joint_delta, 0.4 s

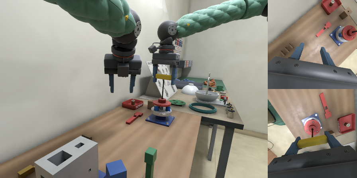R joints -18 136 26 122 -52 69 141, 601 -310 189, 0 1 -100, 99 -14 0, 79. L joints 120 27 -103 113 -79 60 35, 678 -98 177, 26 -33 -91, -78 -63 0, 56. Torso joints 455. Camera 393 293 283, 50 -84 -22, -85 -52 4

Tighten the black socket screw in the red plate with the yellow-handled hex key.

R503500508495504514472490 L501500500501500500501500
